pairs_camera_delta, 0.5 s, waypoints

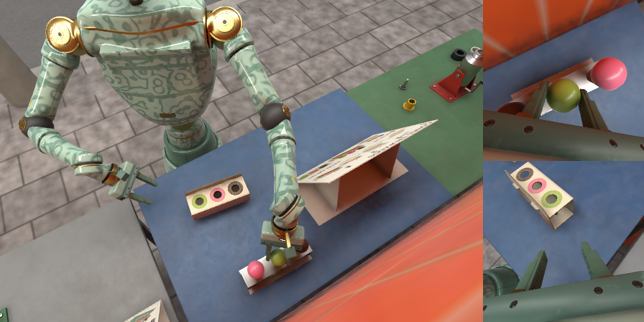R -301 105 958, 69 45 56, -16 85 -50, 55. L 107 280 836, -4 82 58, -99 -12 12, 47. Base. Camera 980, -3 -51 -86

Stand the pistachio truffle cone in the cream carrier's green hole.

R: position x=+0 y=+0 z=+0 | L: position x=-1 y=-3 z=-5 grip=-1 | base forward=+0 left=+0 turn_left=+0.0
